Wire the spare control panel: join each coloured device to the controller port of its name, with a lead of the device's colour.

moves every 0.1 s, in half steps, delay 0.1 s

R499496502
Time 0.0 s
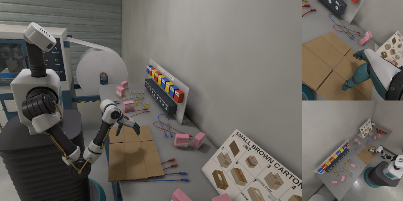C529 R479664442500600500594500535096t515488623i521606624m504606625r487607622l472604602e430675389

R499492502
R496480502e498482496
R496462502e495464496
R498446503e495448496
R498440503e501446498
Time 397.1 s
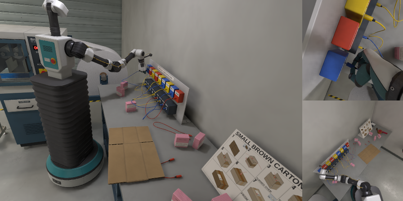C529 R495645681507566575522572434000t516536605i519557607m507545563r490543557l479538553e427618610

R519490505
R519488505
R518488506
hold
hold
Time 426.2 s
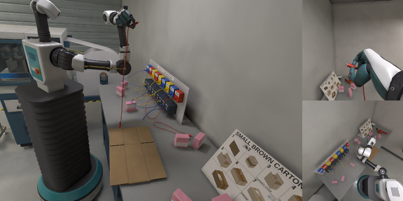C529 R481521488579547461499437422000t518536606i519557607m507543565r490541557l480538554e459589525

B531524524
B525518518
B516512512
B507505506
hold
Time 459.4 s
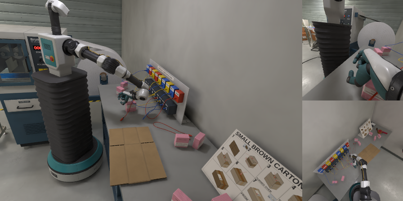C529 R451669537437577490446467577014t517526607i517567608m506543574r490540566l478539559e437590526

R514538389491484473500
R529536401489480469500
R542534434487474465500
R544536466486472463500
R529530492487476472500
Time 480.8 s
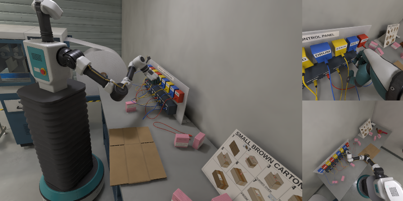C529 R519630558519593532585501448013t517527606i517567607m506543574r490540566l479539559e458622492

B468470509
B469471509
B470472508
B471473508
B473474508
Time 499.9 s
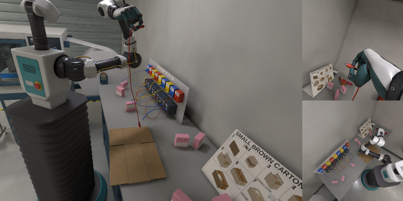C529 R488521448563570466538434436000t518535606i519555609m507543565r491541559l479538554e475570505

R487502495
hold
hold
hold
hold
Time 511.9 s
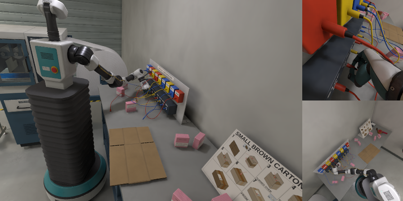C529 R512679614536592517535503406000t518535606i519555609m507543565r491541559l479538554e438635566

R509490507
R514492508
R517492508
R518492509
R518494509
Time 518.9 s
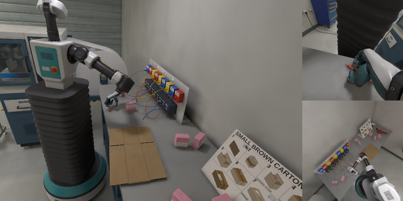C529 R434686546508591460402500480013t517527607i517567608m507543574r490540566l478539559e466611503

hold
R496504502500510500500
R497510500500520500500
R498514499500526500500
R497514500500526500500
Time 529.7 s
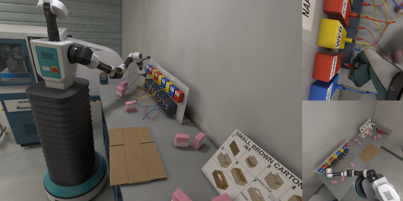C529 R498646661529562573516572432000t518535606i519555608m507543565r490541559l479538554e435623581

R509494502490494497500
R509494502491492498500
R509496502
R509496502498498499500
R509494502
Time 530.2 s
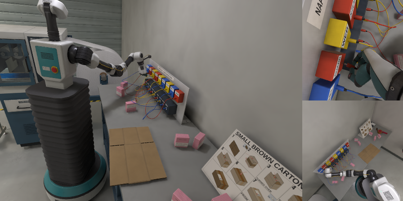C529 R501647661526566570521567429000t518535606i519555608m507543565r490541559l479538554e435619584

R506494499
R504494498
hold
hold
hold
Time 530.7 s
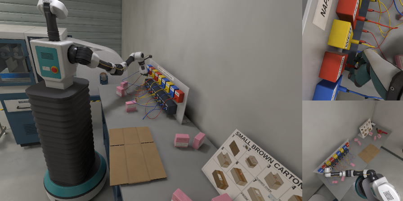C529 R503646662526566570521567429000t518535606i519556608m507543565r490541559l479538554e436617585

R501494498
R502492497
R504490495
R502490494
R504490495
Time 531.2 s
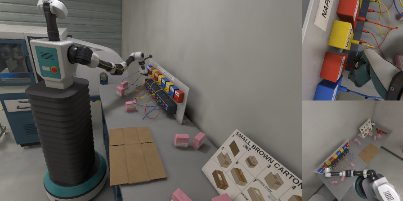C529 R503646662526566570521567429000t518535606i519556608m507543565r490541559l479538554e436616585

R504490495
R505490497
R505490497
R507490498
R510488500
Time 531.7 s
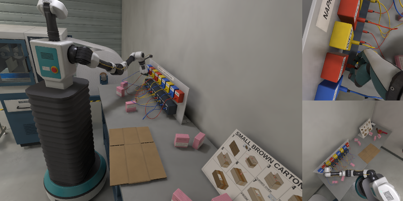C529 R503645662526567570521567429000t517535606i519556608m507543565r490541559l479538554e436616585

R514488501
R516488502
R520488503
R520490503
R518490504
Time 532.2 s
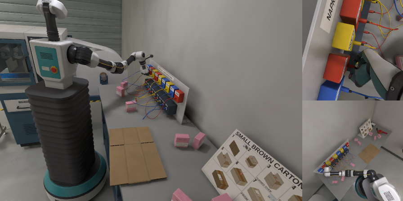C529 R505645662526567570521567428000t516536606i518557609m507543565r490541559l479538554e437613587

hold
hold
hold
hold
R512492501
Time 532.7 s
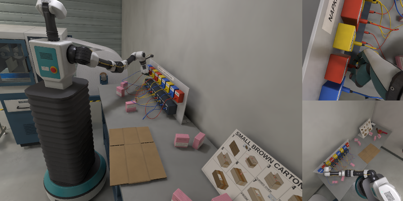C529 R506645662526567570521567428000t514537605i518557609m507543565r490541559l479538554e437612587

R506492499
R500494497
R494494495
R492494494
R492494494
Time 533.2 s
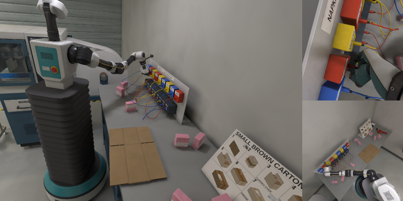C529 R505645662527566570521567429000t516536606i519557609m507543565r490541559l479538554e437614586

hold
hold
Rt504519487i505477484
R497494495t501507496i501491496
Rt500499500i500501500
R495490496t500497500i500503500
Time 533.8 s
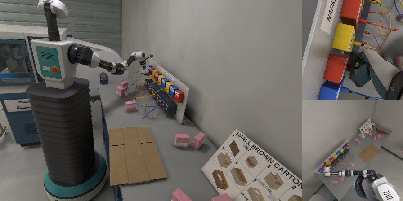C529 R505645662526566570521567429000t516536606i518557609m507543565r490541559l479538554e437615586

R489470491499504494500t500495499i500505499
R478444486500506490500t500489500i499510498m500500504r500500502l500500502
R460422479504506482500t501493500i499509497m500500506r500498503
R446412475510506477500t501497501i499505499m500500506r500500506l500501504
R426416475517504472500t501501500i500501500m499500505l500500503
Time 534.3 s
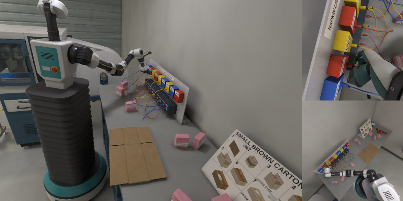C529 R502635659533564570523566429014t516526606i517567608m507543568r491540561l479538555e436618584

R414424473522500472500i500498500m499500504l500500503
R404434473527498473500r500500502
R404440470528496474500i500499500m500501501
R411450471527496475500
R427460473523496480500
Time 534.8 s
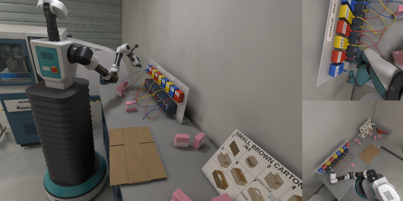C529 R481616653546540580539571442013t517527606i517567607m506543574r491540566l479539559e424634578

R443468478518496486500
R458476482513496490500
R476484489508498493500
hold
hold
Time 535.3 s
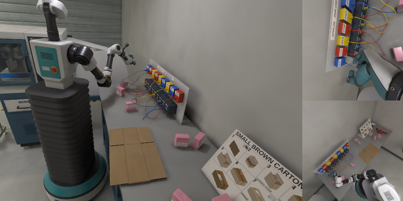C529 R468609648547522586549574454014t517527606i517567608m506544574r491540566l479539559e413641575

hold
hold
hold
hold
hold
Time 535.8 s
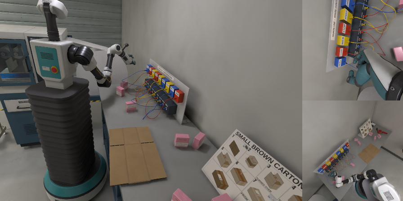C529 R468609648547522586550574454014t517527606i517567608m506544574r491540566l479539559e413641575

hold
hold
hold
hold
hold
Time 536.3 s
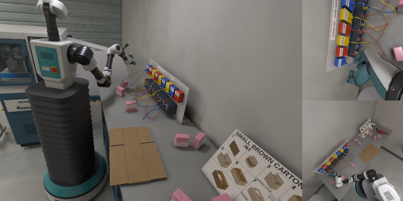C529 R468609648547522586550574454014t517527606i517567608m506544574r491540566l479539559e413641575

done
